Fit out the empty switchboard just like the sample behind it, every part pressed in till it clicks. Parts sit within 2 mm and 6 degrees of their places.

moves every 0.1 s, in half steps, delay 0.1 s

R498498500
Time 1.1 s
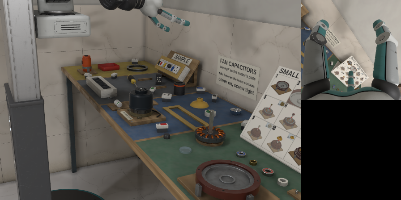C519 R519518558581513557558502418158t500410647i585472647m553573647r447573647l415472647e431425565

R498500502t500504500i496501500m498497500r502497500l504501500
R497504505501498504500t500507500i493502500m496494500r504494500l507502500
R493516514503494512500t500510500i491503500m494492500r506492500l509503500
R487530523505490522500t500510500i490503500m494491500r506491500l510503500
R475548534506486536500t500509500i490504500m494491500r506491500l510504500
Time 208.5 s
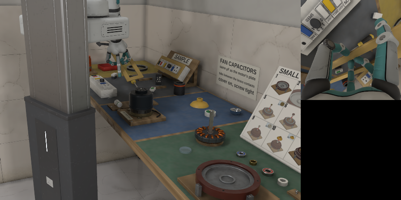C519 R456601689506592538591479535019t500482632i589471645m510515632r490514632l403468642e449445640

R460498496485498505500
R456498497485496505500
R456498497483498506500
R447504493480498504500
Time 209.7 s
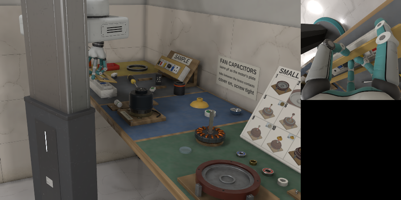C519 R424615684485598490589518542019t500482632i589471645m510515632r490514632l403468642e437460651

Rt500505498m499493496r502493495
hold
hold
hold
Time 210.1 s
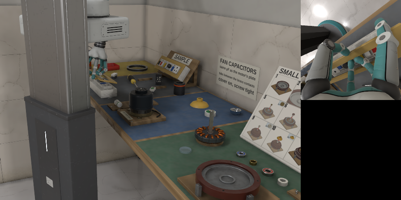C519 R424615684479597486588525541019t500482632i589471645m510514632r490514632l403468642e439461652

R503498497
R503496497
hold
hold
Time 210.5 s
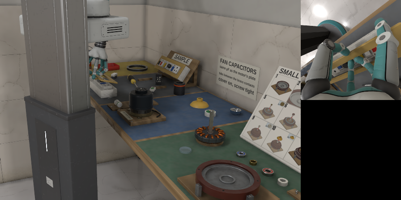C519 R424615684479597486588525541019t500482633i589471645m510514632r490514632l403468642e439461652

R501500496
R501500496502500500500
R501502496
R501506496503500497500
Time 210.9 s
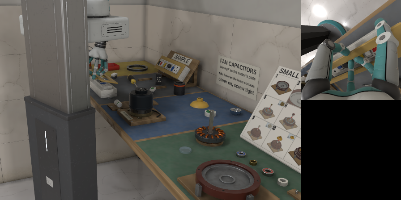C519 R425616684479597487588524541019t500482633i589471645m510514632r490514632l403468642e439461652

R501510496
R501512494502500500500
R501514496t500506496m499494496r501493495
R502512498502500500500
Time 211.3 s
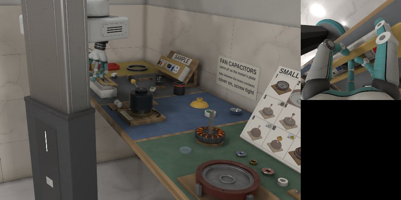C519 R425619684480597489588523542019t500482633i589471645m510514632r490514632l403468642e439462653

R502510498
R500508498
R500504498
R500500500
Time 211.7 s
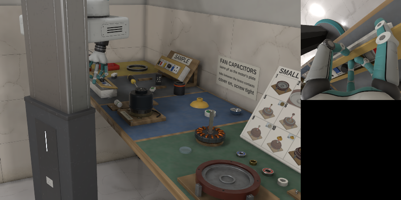C519 R425621684480597489588522542019t500482632i589471645m510514632r490514632l403468642e439465654

R498500500
R498500500
R496500499
R495500497
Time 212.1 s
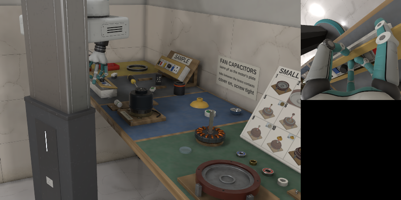C519 R425621684480597489588522542019t500481632i589471645m510514632r490514632l403468642e438465654

R495500495
Rt500505498m500496498r501495497
Rt500502499m500498499r500498499l499500500
Rt500499500m500501500r499500500
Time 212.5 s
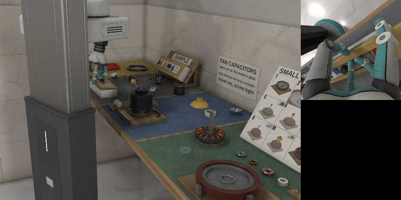C519 R424621684481598489588522542019t500481632i589471645m510514632r490514632l403468642e438465654

hold
Rt500499500m501501500r499501500
Rt500499500r499501500l501500501
Rt500498499i502499499m503503500r498503500l500500501
Rm503503501r497503501
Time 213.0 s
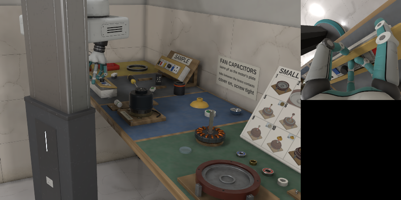C519 R424621684481598489588522542021t500480633i589471645m510515631r490515632l403468642e438465654

Rm503503501r497503501l499500499
R502498498
R502496498t500500501l498499499
Rm502502502
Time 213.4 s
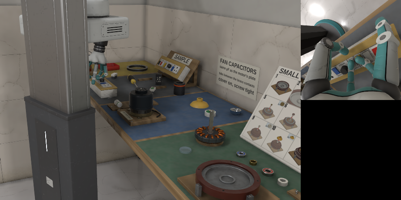C519 R424621684481597489588522542026t500478632i590470645m512516631r488516631l405469643e438465654

Rm501501501
Rm500500501r500500501
Rr501499500
hold
hold
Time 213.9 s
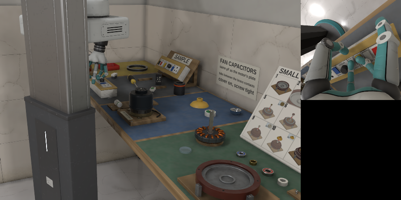C519 R424621684480597489588522542027t500478633i591470645m513517632r488517632l402468641e438465654

Rm499500500
hold
R497498497
hold
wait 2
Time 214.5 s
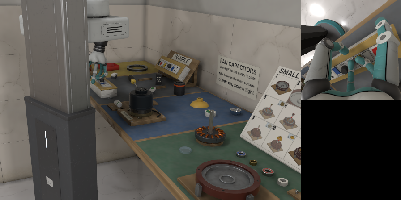C519 R424621684480597489588522542026t500478633i591470645m512517632r488517632l402468641e438465654

R502496498t500497499i503499499m502503500r498503500l498500499
R502492498502500498500t500494500i512496493m505506501r495506501l492498494
R502486498505500493500t500490500i513496492m507509501r493509501
R503480497506500489500t500489505i516495489m508510505r493510505l489497491
R511482494507500486500t500490507m507509507r493509507l491497492
